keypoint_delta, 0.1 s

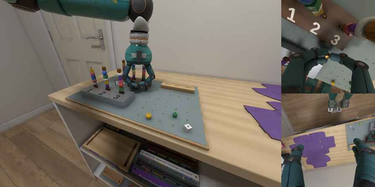R 292 -197 35, 0 100 0, -83 0 56, 126, tips 0 -75 146, 12 74 147, -12 74 147. L -11 153 336, -4 100 -1, 100 4 4, 3, tips 0 12 129, 12 -8 130, -12 -9 131. Base. Head 34 29. Camera 191, 0 48 88, 100 0 0

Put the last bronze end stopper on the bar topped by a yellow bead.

R500500500i500500500m500500500 L496450500495500501505500499t500499500i500500499m500501500
